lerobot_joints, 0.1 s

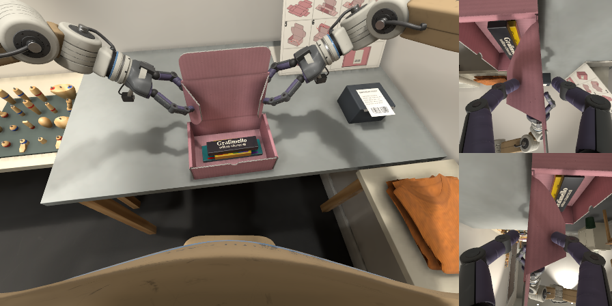R joints 95 24 -113 62 -33 52 -36, 498 -94 176, -10 76 -64, -99 -13 0, 43, tips 0 -30 146, 0 29 146. L joints 93 41 -105 91 -31 25 -22, 470 105 176, 10 -76 -64, 99 13 0, 44, tips 0 30 146, 0 -30 146. Torso joints 512. Base. Head 0 60. Camera 89 0 565, 50 0 -87, 0 -100 0
{"right_j1.pos": 95.0, "right_j2.pos": 24.4, "right_j3.pos": -112.8, "right_j4.pos": 61.6, "right_j5.pos": -33.5, "right_j6.pos": 51.7, "right_j7.pos": -36.2, "right_grip.pos": 34, "right_thumb_x.pos": 0.0, "right_thumb_y.pos": -30.3, "right_thumb_z.pos": 145.6, "right_index_x.pos": 0.0, "right_index_y.pos": 29.3, "right_index_z.pos": 146.1, "left_j1.pos": 92.8, "left_j2.pos": 40.8, "left_j3.pos": -104.7, "left_j4.pos": 90.7, "left_j5.pos": -31.0, "left_j6.pos": 25.0, "left_j7.pos": -21.6, "left_grip.pos": 35, "left_thumb_x.pos": 0.0, "left_thumb_y.pos": 30.4, "left_thumb_z.pos": 145.8, "left_index_x.pos": 0.0, "left_index_y.pos": -29.8, "left_index_z.pos": 146.4, "t1.pos": 512.5, "forward.pos": 0.0, "left.pos": 0.0, "turn_left.pos": 0.0, "pan.pos": 0.0, "tilt.pos": 59.9}

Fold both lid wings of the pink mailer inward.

{"right_j1.pos": 94.4, "right_j2.pos": 22.8, "right_j3.pos": -111.4, "right_j4.pos": 62.0, "right_j5.pos": -33.4, "right_j6.pos": 49.7, "right_j7.pos": -34.7, "right_grip.pos": 35, "right_thumb_x.pos": 0.0, "right_thumb_y.pos": -30.4, "right_thumb_z.pos": 145.5, "right_index_x.pos": 0.0, "right_index_y.pos": 30.3, "right_index_z.pos": 147.1, "left_j1.pos": 92.2, "left_j2.pos": 38.0, "left_j3.pos": -103.9, "left_j4.pos": 89.6, "left_j5.pos": -30.8, "left_j6.pos": 23.6, "left_j7.pos": -20.3, "left_grip.pos": 35, "left_thumb_x.pos": 0.0, "left_thumb_y.pos": 30.9, "left_thumb_z.pos": 145.9, "left_index_x.pos": 0.0, "left_index_y.pos": -30.2, "left_index_z.pos": 146.8, "t1.pos": 512.4, "forward.pos": 0.0, "left.pos": -0.1, "turn_left.pos": 0.0, "pan.pos": 0.0, "tilt.pos": 59.8}
